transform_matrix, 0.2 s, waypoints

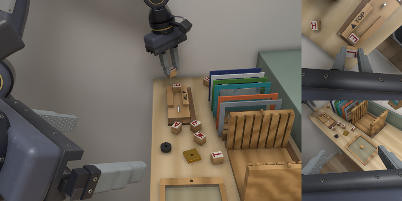R 377 -138 269, 53 58 -62, 72 -69 -4, 110. L 497 358 91, 14 2 -99, -82 -55 -12, 24. Camera 451 -374 488, -3 82 -57, 100 -2 -8
right matrix: 0.447 0.723 0.527 0.377 0.428 -0.690 0.583 -0.138 0.785 -0.035 -0.618 0.269; gripper: 0.110
left matrix: 0.549 -0.825 0.135 0.497 -0.833 -0.552 0.015 0.358 0.062 -0.121 -0.991 0.091; gripper: 0.024

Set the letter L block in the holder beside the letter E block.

right matrix: 0.446 0.723 0.528 0.377 0.428 -0.690 0.583 -0.138 0.786 -0.034 -0.617 0.269
left matrix: 0.288 -0.945 0.153 0.501 -0.954 -0.297 -0.037 0.341 0.081 -0.136 -0.987 0.091; gripper: 0.000
